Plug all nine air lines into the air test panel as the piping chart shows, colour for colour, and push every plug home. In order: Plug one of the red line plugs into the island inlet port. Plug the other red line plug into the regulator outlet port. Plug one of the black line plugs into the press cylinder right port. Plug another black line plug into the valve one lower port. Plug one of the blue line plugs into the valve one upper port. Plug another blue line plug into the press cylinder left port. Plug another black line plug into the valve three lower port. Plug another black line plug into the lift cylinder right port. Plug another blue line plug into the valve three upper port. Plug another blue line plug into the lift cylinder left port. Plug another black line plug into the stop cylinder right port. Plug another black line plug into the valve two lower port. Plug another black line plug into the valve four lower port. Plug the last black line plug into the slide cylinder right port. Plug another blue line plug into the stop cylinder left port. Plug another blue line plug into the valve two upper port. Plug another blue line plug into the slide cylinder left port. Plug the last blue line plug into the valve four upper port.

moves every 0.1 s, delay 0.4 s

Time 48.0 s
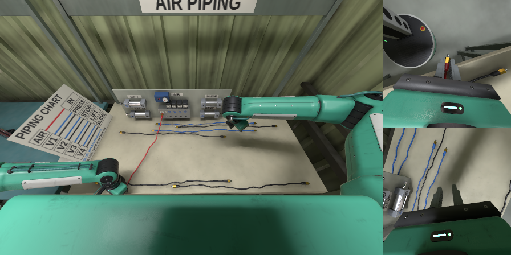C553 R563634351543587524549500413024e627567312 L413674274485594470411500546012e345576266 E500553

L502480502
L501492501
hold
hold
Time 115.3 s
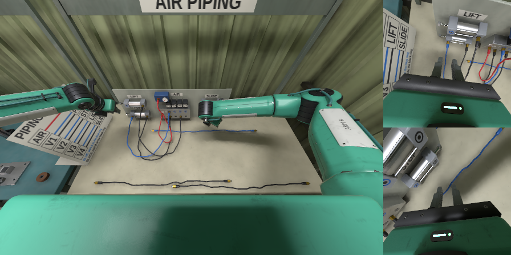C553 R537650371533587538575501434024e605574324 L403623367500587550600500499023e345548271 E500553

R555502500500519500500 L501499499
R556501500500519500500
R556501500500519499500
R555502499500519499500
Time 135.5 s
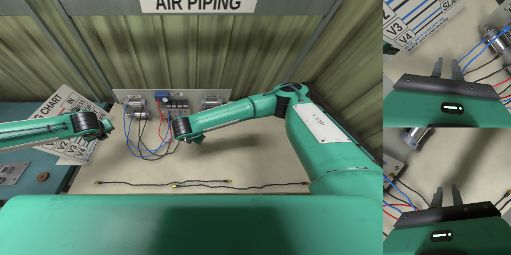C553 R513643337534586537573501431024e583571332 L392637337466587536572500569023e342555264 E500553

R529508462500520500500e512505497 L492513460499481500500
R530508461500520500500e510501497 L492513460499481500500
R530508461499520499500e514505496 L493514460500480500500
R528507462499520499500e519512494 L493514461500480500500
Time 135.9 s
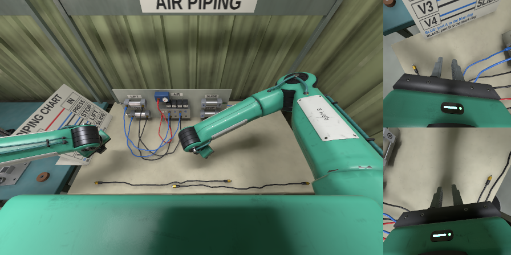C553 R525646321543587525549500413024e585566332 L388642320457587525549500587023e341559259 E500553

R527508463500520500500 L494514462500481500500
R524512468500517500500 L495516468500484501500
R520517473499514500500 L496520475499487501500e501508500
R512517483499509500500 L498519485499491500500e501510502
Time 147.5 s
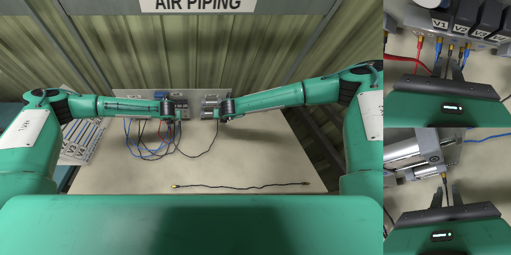C553 R544649377503587550600500493024e614551320 L472651377497587550600500506023e391572323 E500553

R520501464500519499500 L497500455499480501500
R519500464500519500500 L494500457499480500500
R520500464500520500500 L487500459500480500500e501514497
R520500464500520499500 L478500463500481501500e494509494
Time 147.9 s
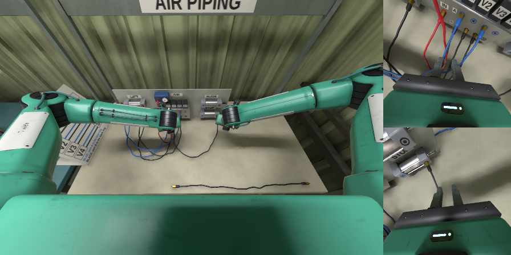C553 R552647360518587547593500463024e620551317 L469648356483586547594500535023e390575322 E500553

R519501463499520499500 L470500467499481501500e485508489
R518501463499519499500 L465500470499480500500e479506485
R519501464500519500500 L463501471500480500500
R519500464500520500500 L463500472500480500500
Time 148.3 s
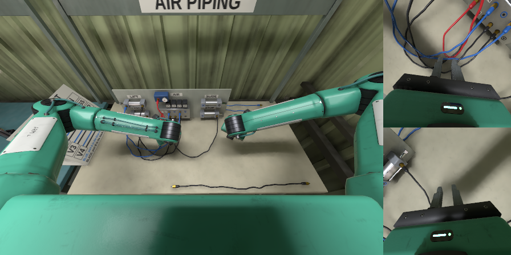C553 R559647347529587541581501441024e623554314 L465648341471587541582500557023e391580321 E500553

R519500463500520499500 L464501471500480500500
R519500463500520499500 L464500470500480501500
R519501463499519500500 L464500470500481501500e475500477
R518500463499519500500 L464500471500481500500e473496474
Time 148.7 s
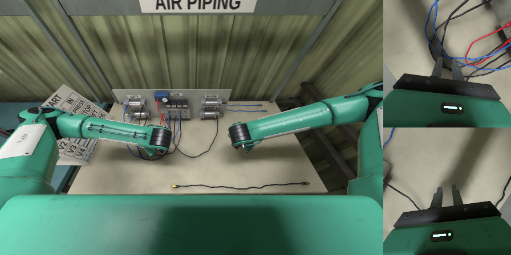C553 R568648331539587531561501420024e628558311 L451649328461587531562500579023e383583315 E500553

R518500463500519499500 L466503472499482500500
R518500463500520499500e515505484 L470507475499483500500
R517504465500519499500e513507484 L477511480500486501500
R514509471500516500500e511507486 L486514487500491501500
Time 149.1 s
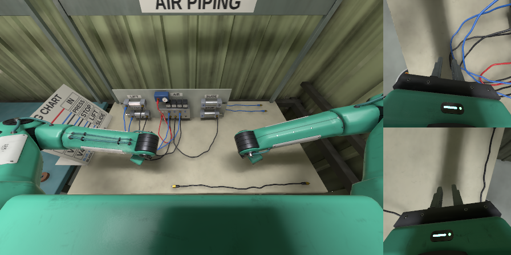C553 R576648316546587517535500406024e634562305 L435649316454587518536500593023e371585304 E500553

R510514480500512500500e506509491 L494512494500495500500
R505515489500507500500 L498507498
R502511495500503500500
hold
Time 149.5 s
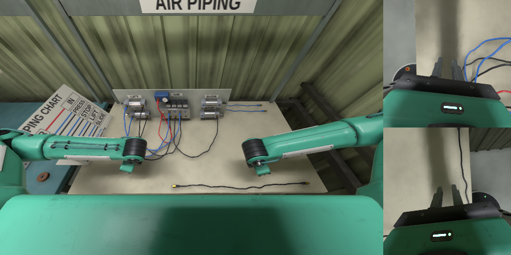C553 R583650301550587504507500400024e641565298 L423653307450587507514500599023e361585294 E500553

hold
R499499499500500500500
hold
hold
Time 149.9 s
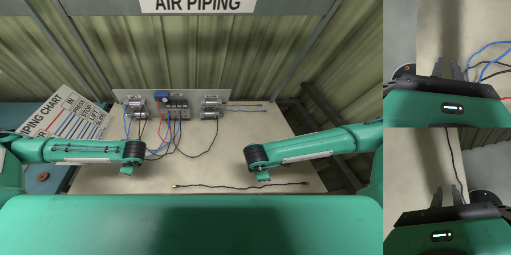C553 R585655297550587499498500400024e642568295 L422656306450587506511500599023e360586291 E500553

hold
B500497500
B498488502
B494476504
B491464506
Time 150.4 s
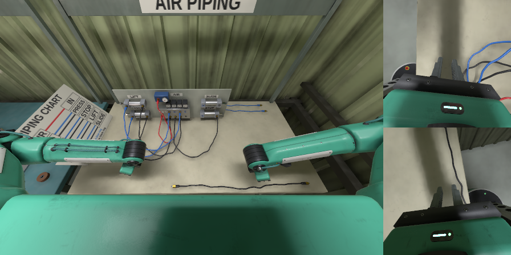C553 R585655297550587499498500400024e642569296 L422656306450587506511500599023e360586291 E500553

B490454507
B488445509
B487439510
B486438510
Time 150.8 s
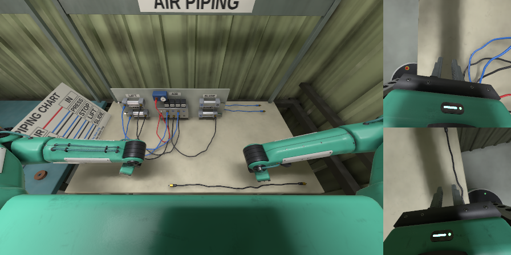C553 R586655297550586499498500400024e642569295 L423656306451587505511500599023e360586292 E500553

B486439510
B487442510
B489447509
R499499500 B490455507
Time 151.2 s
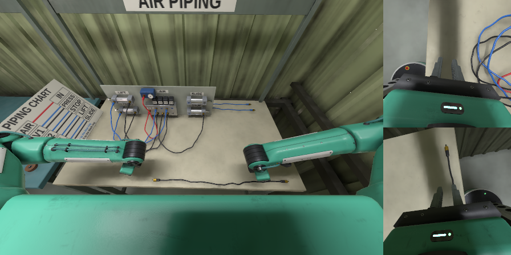C553 R585655297550587499498500400024e639569296 L422656306451587506512500599023e357586293 E500553

B492465505
B495477504
B498489502
hold
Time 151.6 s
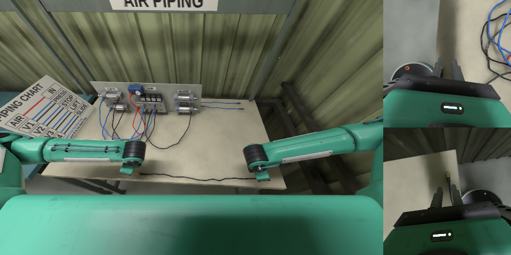C553 R585655297550587499498500400024e639569296 L422656306450587506511500599023e357586293 E500553

hold
hold
hold
hold
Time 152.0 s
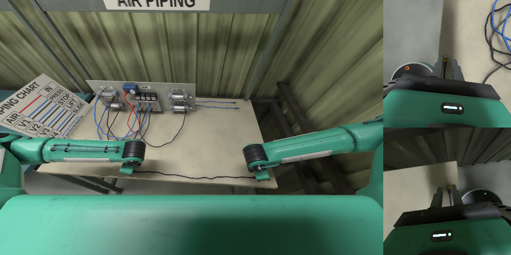C553 R584655297550587499498500400024e640569296 L421656306450587506511500599023e358586292 E500553

hold
hold
hold
R500507499 L500507499500499500500
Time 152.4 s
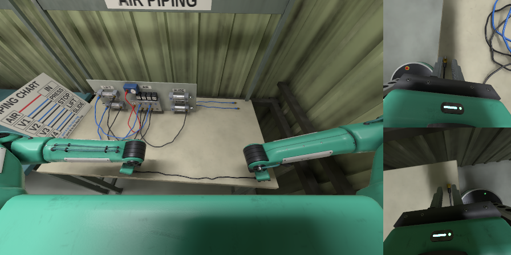C553 R585655297550587499498500400024e642569296 L422656306450587506511500599023e360586292 E500553

R501516498500501500500 L501516499500497500500
R501525498500502500500 L502525499500496500500
R501530499500502500500 L502530499500496500500
R501527499 L501527498500497500500
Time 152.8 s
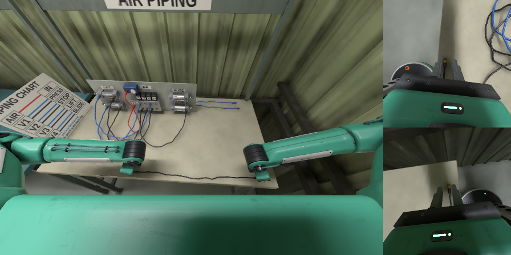C553 R585655297550587499498500400024e642569296 L422656306451587506511500599023e360586292 E500553

R500521499500501500500 L501521498e505508502
R500512499 L500512498e503503502
R500506498 L500506499e502502501
R500502499 L500502499e501500501
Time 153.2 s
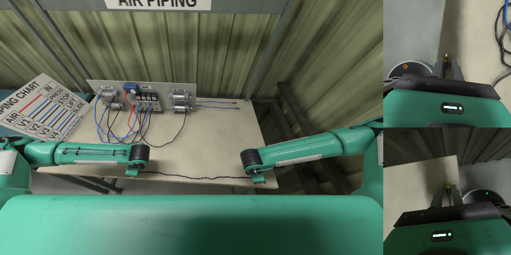C553 R586667297550586497495500400024e640574297 L423667306450586502506501600023e362591292 E500553

hold
hold
R500499499500500500476 L500499499500499500476
hold
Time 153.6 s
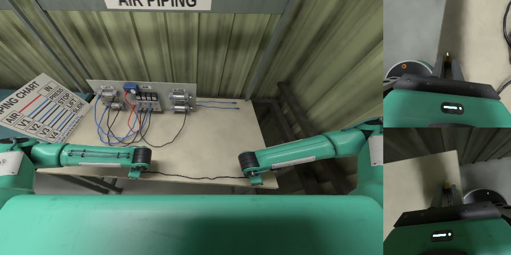C553 R586672297550586497495500400024e638578298 L423672306450587502505500600023e364594292 E500553

hold
hold
R500499499
R500494499 L500494499501501500500
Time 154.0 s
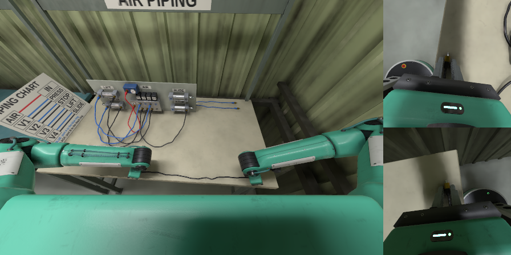C553 R586672297550586497495500400013e638578298 L423672306450587502504500600013e364593292 E500553

R499487499500498500500 L501487500501502500500
R497476500500494500500 L503475500500506500500
R495466501500489500500e502481503 L505466500500510500500
R493463501500487500500e501478505 L506463500500513500500
R493467501500488500500 L506468500500512500500
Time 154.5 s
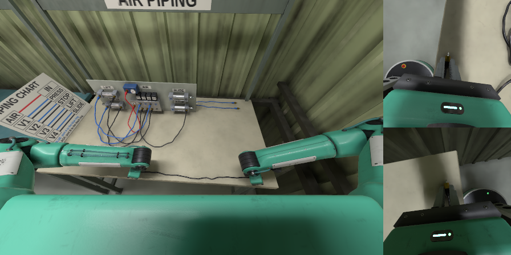C553 R586670297550586497495500400013e639577297 L423671306450587503505500600012e364593292 E500553

R496480501500493500500 L504480500500508500500
R499492500500497500500 L502491500
hold
R500499499
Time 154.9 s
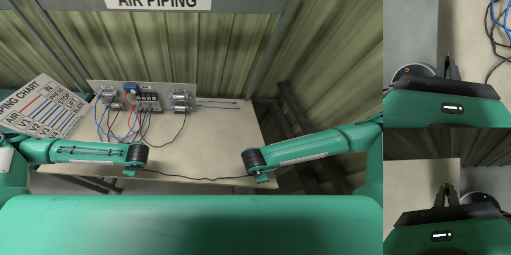C553 R583656298550587505511500401013e640570298 L425657306452587511521500598012e362588293 E500553

hold
hold
hold
hold
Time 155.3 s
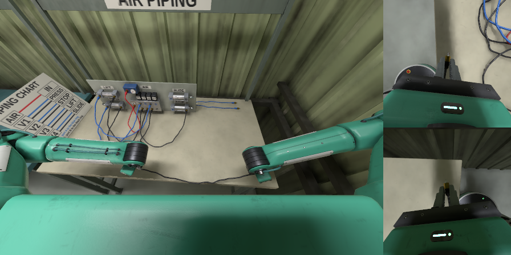C553 R583653298549587507516500401013e640567298 L426654306452587513525500597012e362586294 E500553

R500500499
hold
hold
hold
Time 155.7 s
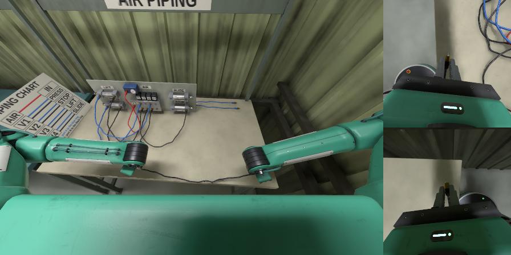C553 R583653298549587507516500401013e640567298 L426654306452587513525500597012e362586294 E500553

R495494504500497500500 L500494503500503500500
R490488511500494500500 L501488509500507500500
R483480521500490500500 L502480517500511500500e499482507
R476474529501486500500 L503474523500514500500
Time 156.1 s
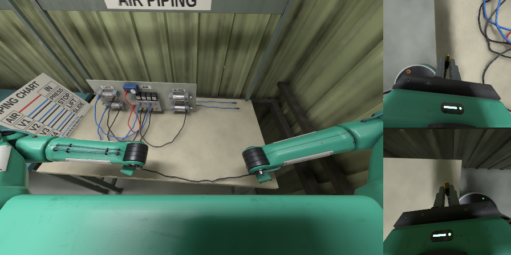C553 R583653298549587507516500401013e640567298 L426654306452587513525500597012e362586294 E500553

R469474534501484500500 L504472529500516500500
R465477536500483500500 L505474534501518500500
R461482537500482500500 L506479538501519500500
R458486538500482500500e465485527 L507483541500519500500e501481506
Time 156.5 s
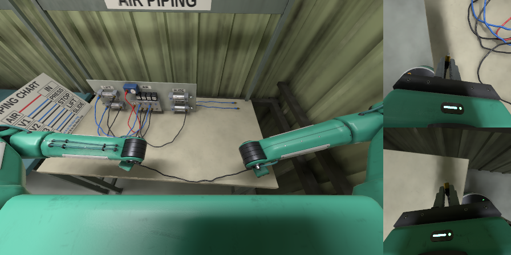C553 R576645307548587515530500405013e635563304 L427646314454587520540500592012e361580296 E500553

R456489538500483500500e464486525 L508485542500518500500e501483506
R457490537500483501500e467489521 L508486541501518500500e502486505
R456490537501482501500e469490518 L509486542501519500500e501488504
R457490536501482501500e470490515 L509486541501518500500e501488504
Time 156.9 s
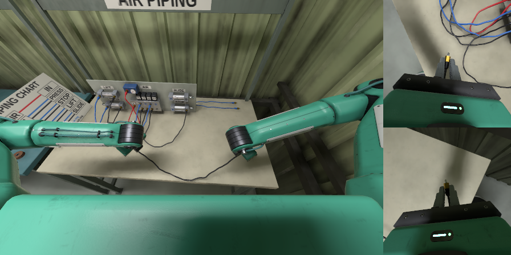C553 R562638321543587525551500414013e626558313 L429638327460587530560500580012e361574297 E500553

R457490536500482501500 L509487541501518500500e501490504
R457489537500482501500 L508489540500518500500e502492504
R457489537501482501500 L508497538500519499500e504495504
R457490536501483501500 L508507536501519499500e504500504
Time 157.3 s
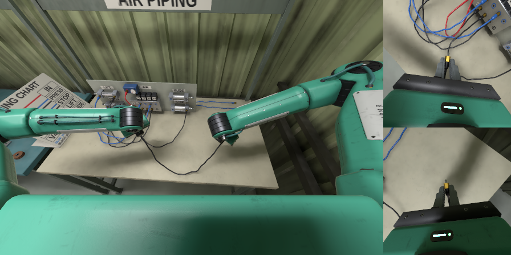C553 R543634337536586535571499430013e611552323 L433632346470587540580500560012e362567299 E500553

R456490537501482501500 L507518534501519500500e505505505
R457491537500482501500 L506525532500518500500e506509506
R458493538500483501500 L506528530500518499500e508510507
R459495538501483501500 L506530529501518499500
